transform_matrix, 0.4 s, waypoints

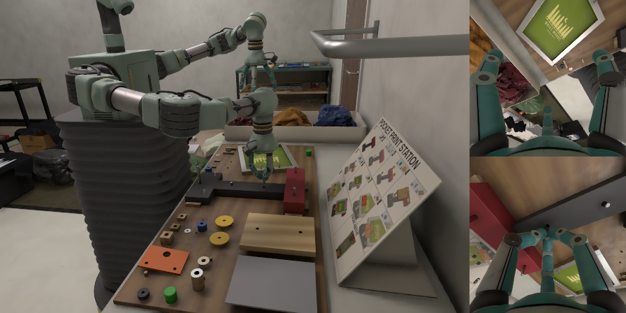R 548 -124 85, 0 0 -100, -59 81 0, 2, tips 0 -10 146, 7 4 146, -8 4 146. L 478 245 300, 0 0 -100, 0 -100 0, 142, tips 0 82 147, 71 -41 147, -71 -41 147. Base. Camera 656 -984 521, -21 90 -39, 98 20 -6
right matrix: -0.811 -0.585 -0.002 0.548 -0.585 0.811 -0.003 -0.124 0.003 -0.002 -1.000 0.085; gripper: 0.002; thumb: 0.000 -0.010 0.146; index: 0.007 0.004 0.146; middle: -0.008 0.004 0.146
left matrix: 1.000 0.000 -0.002 0.478 0.000 -1.000 -0.001 0.245 -0.002 0.001 -1.000 0.300; gripper: 0.142; thumb: 0.000 0.082 0.147; index: 0.071 -0.041 0.147; middle: -0.071 -0.041 0.147
base: 0.000 0.000 0.000

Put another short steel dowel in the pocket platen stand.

right matrix: -0.811 -0.586 -0.001 0.548 -0.586 0.811 -0.002 -0.124 0.002 -0.001 -1.000 0.070; gripper: 0.000; thumb: 0.000 0.003 0.139; index: -0.008 -0.005 0.136; middle: 0.008 -0.006 0.135
left matrix: 1.000 0.000 0.000 0.479 0.000 -1.000 -0.001 0.245 0.000 0.001 -1.000 0.300
